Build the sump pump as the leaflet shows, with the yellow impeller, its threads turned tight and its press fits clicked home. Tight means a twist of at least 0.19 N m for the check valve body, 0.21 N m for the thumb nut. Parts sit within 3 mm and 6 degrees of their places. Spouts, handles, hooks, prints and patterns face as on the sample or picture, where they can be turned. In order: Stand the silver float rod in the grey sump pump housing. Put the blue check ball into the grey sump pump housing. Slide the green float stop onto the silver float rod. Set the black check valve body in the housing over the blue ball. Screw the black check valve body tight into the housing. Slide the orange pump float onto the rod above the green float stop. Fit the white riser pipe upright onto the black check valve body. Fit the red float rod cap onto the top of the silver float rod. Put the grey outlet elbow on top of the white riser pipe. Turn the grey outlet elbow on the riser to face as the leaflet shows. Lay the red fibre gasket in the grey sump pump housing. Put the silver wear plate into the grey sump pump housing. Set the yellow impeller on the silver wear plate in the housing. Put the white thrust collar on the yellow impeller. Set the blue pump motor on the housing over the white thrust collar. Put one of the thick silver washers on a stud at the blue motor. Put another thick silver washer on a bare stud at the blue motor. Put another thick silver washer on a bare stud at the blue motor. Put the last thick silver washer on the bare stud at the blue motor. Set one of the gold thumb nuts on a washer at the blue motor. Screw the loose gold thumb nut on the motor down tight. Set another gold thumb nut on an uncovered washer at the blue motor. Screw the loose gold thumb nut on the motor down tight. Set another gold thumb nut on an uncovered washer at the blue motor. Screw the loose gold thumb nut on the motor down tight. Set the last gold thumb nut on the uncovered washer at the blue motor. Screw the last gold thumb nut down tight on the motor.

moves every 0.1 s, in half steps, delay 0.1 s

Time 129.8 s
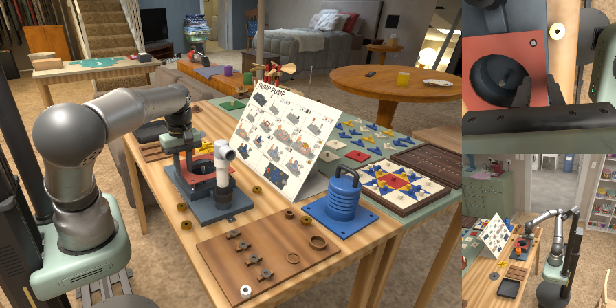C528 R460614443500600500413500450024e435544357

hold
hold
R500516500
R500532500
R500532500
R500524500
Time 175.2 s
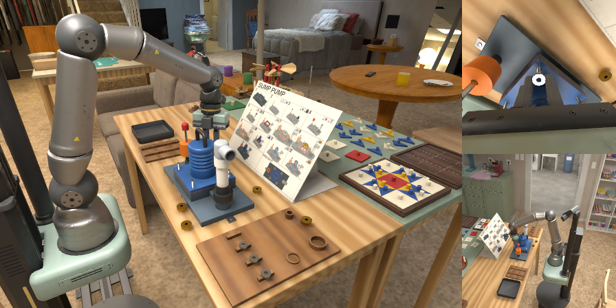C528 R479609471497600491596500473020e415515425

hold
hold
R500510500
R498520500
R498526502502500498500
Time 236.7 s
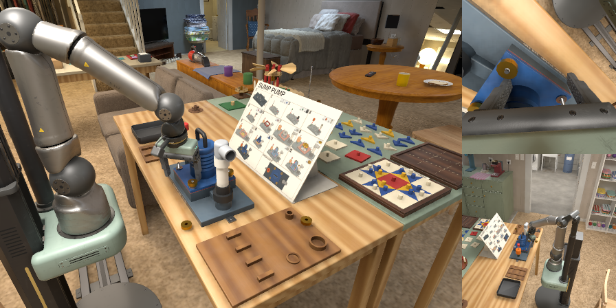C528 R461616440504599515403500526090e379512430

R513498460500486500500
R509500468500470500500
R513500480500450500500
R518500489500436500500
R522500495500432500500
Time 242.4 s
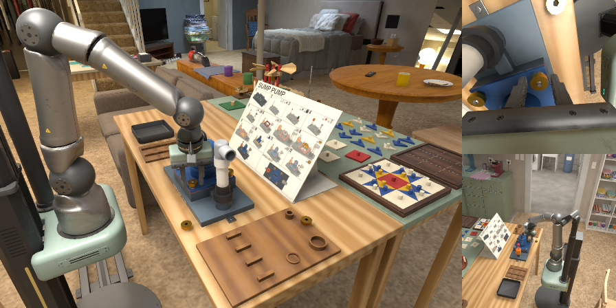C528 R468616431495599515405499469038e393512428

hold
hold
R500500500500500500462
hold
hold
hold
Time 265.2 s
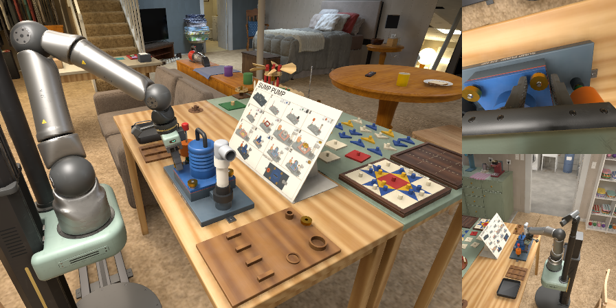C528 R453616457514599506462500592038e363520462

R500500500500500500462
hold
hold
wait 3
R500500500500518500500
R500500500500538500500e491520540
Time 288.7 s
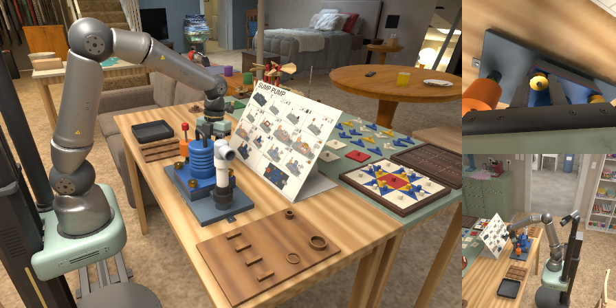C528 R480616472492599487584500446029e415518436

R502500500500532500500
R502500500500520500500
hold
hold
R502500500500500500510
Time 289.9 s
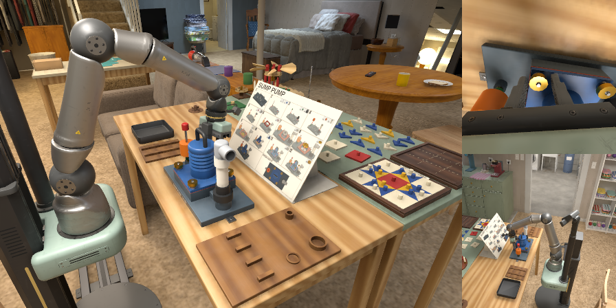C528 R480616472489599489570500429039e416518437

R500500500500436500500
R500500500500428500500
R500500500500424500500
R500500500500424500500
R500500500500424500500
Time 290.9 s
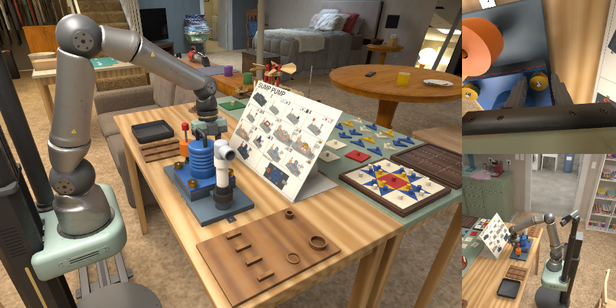C528 R480616472507599486591500541039e409516435

hold
R500500500500500502461
hold
hold
hold
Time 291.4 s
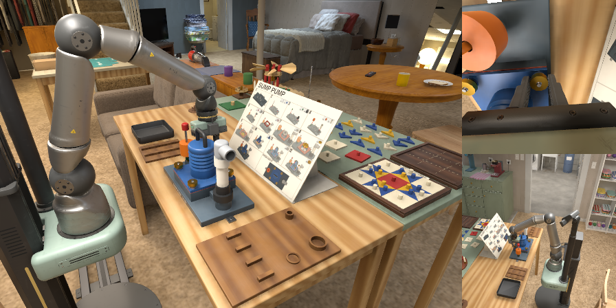C528 R480616472507599487587500550029e409516435

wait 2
R500500500500518500500
R500500500500536498500
R500500500500550500500e514504498
R500500500500556500500
R502500498500552500500
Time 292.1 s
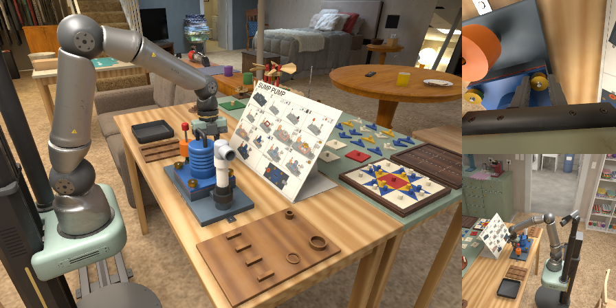C528 R479616472504599485596500528028e411516435

R502500500500544500500
R500500500500526500500
hold
hold
R500500500500506500511
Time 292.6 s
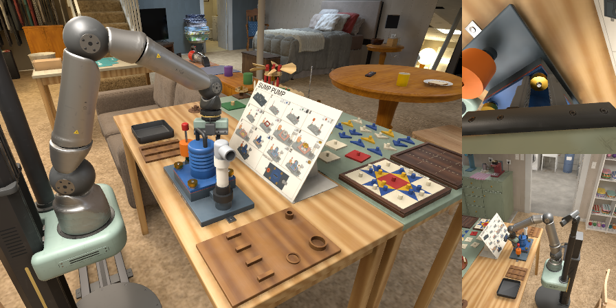C528 R480616472500599485600500500027e413517436

hold
hold
R500500500
hold
hold
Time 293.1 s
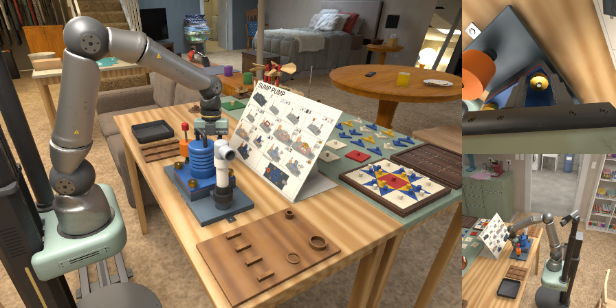C528 R480616472499599485600500498038e413517436

R504476498
R508448496
R522426489
R539416479
R545418463
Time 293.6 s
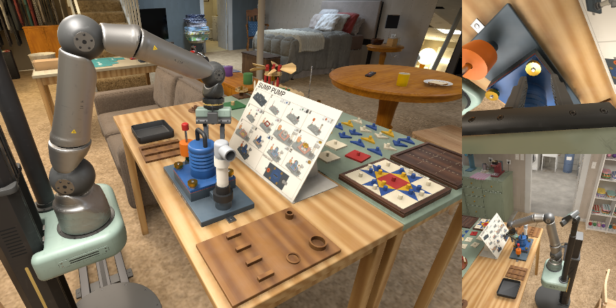C528 R483603470499599485600500498038e410516435

R546424447
R540434431
R528442421
R511450412
R495458408
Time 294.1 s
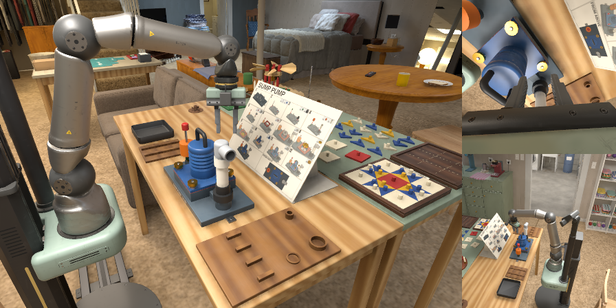C528 R493584453499599485600500498038e410516432

R475466407
R460472415
R456478435
R461486457
R479494477
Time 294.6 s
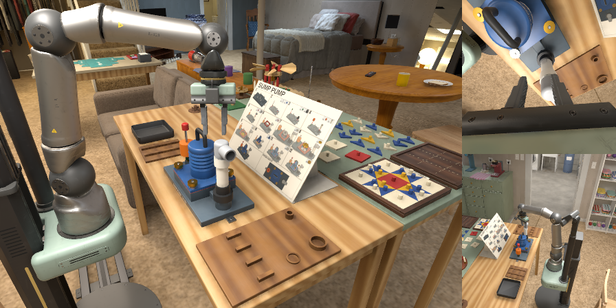C528 R485576431500599485600500498038e397513429

R494498494500500500500
hold
hold
R488484500500500500540
R476468499500500500540
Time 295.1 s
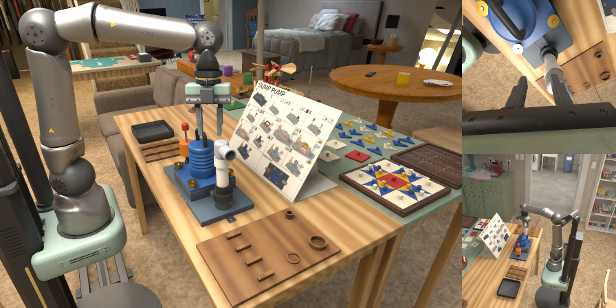C528 R483576429499599485600500498041e393512430

R462450499500500500540
R456438497500500500532
R450432497
R452436497
R460448499
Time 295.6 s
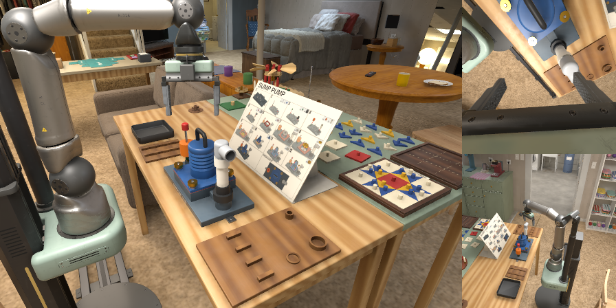C528 R471560429500599485600500498110e383512431

R470462499e478502511
R486482500
hold
R500500500
R500500500
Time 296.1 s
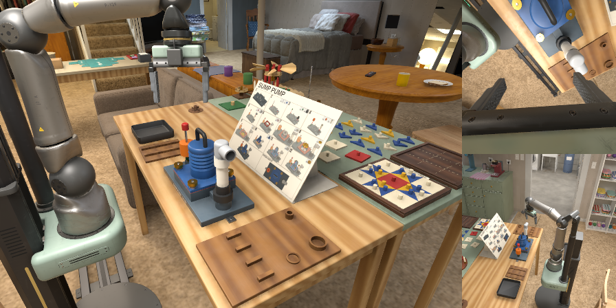C528 R466553428500599485600500498110e378512433

hold
hold
hold
hold
hold
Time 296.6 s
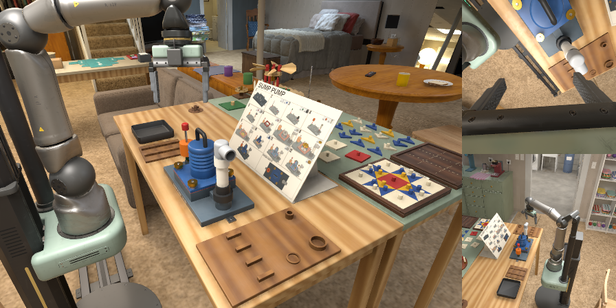C528 R466553428500599485600500498110e378512433

hold
hold
hold
hold
hold
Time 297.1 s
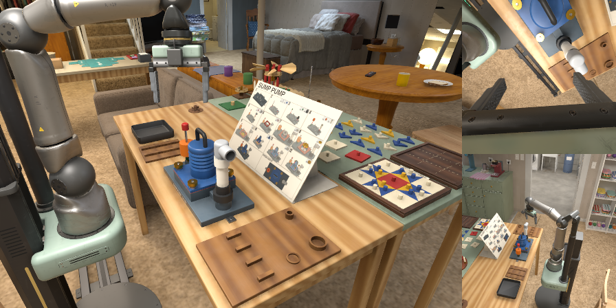C528 R466553428500599485600500498110e378512433

done
